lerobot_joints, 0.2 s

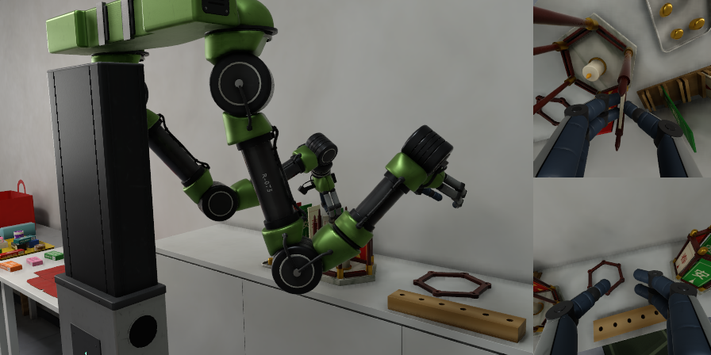R joints 50 9 129 70 -107 69, 501 -453 286, 81 -12 -58, -15 -99 0, 32, tips 0 -25 145, 12 24 147, -12 24 147. L joints -28 32 86 -35 -100 -100, 643 -26 159, 17 -19 -97, 54 84 -7, 0, tips 0 8 145, 12 -8 146, -12 -8 146. Torso joints 811. Base. Camera -615 -943 509, 72 68 -14, 69 -73 -3
{"right_j1.pos": 50.4, "right_j2.pos": 9.1, "right_j3.pos": 128.6, "right_j4.pos": 70.1, "right_j5.pos": -107.4, "right_j6.pos": 69.4, "right_grip.pos": 25, "right_thumb_x.pos": 0.0, "right_thumb_y.pos": -24.7, "right_thumb_z.pos": 145.5, "right_index_x.pos": 11.5, "right_index_y.pos": 24.0, "right_index_z.pos": 146.6, "right_middle_x.pos": -11.5, "right_middle_y.pos": 24.1, "right_middle_z.pos": 146.7, "left_j1.pos": -28.4, "left_j2.pos": 31.9, "left_j3.pos": 86.2, "left_j4.pos": -35.4, "left_j5.pos": -99.5, "left_j6.pos": -100.4, "left_grip.pos": 0, "left_thumb_x.pos": 0.0, "left_thumb_y.pos": 7.9, "left_thumb_z.pos": 144.7, "left_index_x.pos": 11.5, "left_index_y.pos": -7.7, "left_index_z.pos": 146.3, "left_middle_x.pos": -11.5, "left_middle_y.pos": -7.5, "left_middle_z.pos": 146.3, "t1.pos": 810.7, "forward.pos": 0.0, "left.pos": 0.0, "turn_left.pos": 0.0}

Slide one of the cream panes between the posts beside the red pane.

{"right_j1.pos": 50.4, "right_j2.pos": 9.1, "right_j3.pos": 128.6, "right_j4.pos": 70.1, "right_j5.pos": -107.4, "right_j6.pos": 69.4, "right_grip.pos": 25, "right_thumb_x.pos": 0.0, "right_thumb_y.pos": -24.2, "right_thumb_z.pos": 145.4, "right_index_x.pos": 11.5, "right_index_y.pos": 24.1, "right_index_z.pos": 146.5, "right_middle_x.pos": -11.5, "right_middle_y.pos": 24.3, "right_middle_z.pos": 146.6, "left_j1.pos": -28.4, "left_j2.pos": 32.1, "left_j3.pos": 86.3, "left_j4.pos": -35.4, "left_j5.pos": -99.8, "left_j6.pos": -100.6, "left_grip.pos": 0, "left_thumb_x.pos": 0.0, "left_thumb_y.pos": -7.7, "left_thumb_z.pos": 136.3, "left_index_x.pos": 11.5, "left_index_y.pos": 4.7, "left_index_z.pos": 140.4, "left_middle_x.pos": -11.5, "left_middle_y.pos": 4.9, "left_middle_z.pos": 140.4, "t1.pos": 810.7, "forward.pos": 0.0, "left.pos": 0.0, "turn_left.pos": 0.0}
